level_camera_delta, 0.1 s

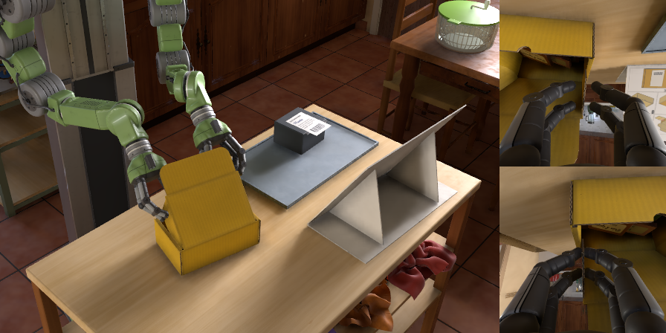R -173 948 1119, 42 62 -66, 85 -1 53, 0, tips 19 -6 146, 18 8 146, -18 7 146, -18 -7 146. L -26 927 1245, 43 62 -65, 82 3 57, 22, tips 18 20 146, 18 -19 146, -18 -19 147, -18 19 146. Base. Camera 1068, 1 59 81, 100 -3 0

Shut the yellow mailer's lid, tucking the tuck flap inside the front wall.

R499501499499498500500t500510495i500485493m500486493r500514493 L490484515501500501501t500500500i500500500m500500500r500499500 B500500500
